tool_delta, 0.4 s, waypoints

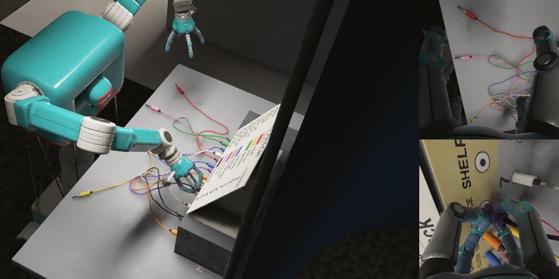R 138 1386 1010, 67 67 -32, -11 51 85, 9, tips 0 -7 117, 16 0 123, 0 15 121, -4 0 115. L 61 1215 1559, 15 99 -7, 93 -11 35, 126, tips 0 73 123, 73 0 123, 0 -73 123, -73 0 123. Base. Camera 1513, 10 74 66, 99 -13 0

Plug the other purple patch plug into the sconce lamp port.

R493492511501500500491t500508494i470500480m500473482r513500491 L498501501500500500500t500500500i500500500m500500500r500500500 B501500500
